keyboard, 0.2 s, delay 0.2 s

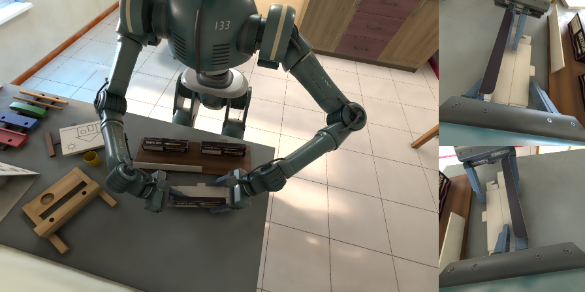R -76 664 251, 72 69 -1, -1 -1 -100, 10. L 22 664 268, -72 69 1, 1 0 100, 80. Base. Camera 680, 5 82 58, 100 -6 0

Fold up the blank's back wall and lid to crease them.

L> r12 s7 x1
